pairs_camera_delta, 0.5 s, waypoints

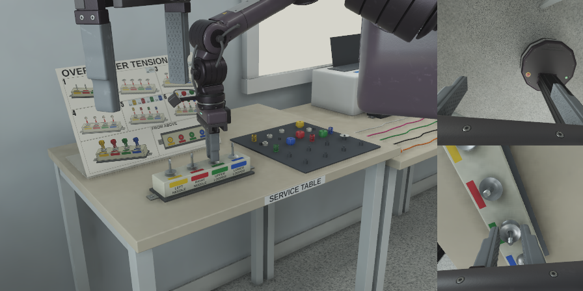R -14 21 1081, 3 94 34, -28 -32 90, 26. L -70 -61 426, 3 94 34, 43 -32 84, 110. Base. Camera 1308, -3 -94 -34

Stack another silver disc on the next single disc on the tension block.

R: position x=+1 y=+8 z=+4 rotation rx=+0.3 ry=+0.0 rz=+0.4 grip=+14 | L: position x=+0 y=+0 z=+0 rotation rx=+0.0 ry=+0.0 rz=+0.1 | base forward=+0 left=+0 turn_left=+0.0
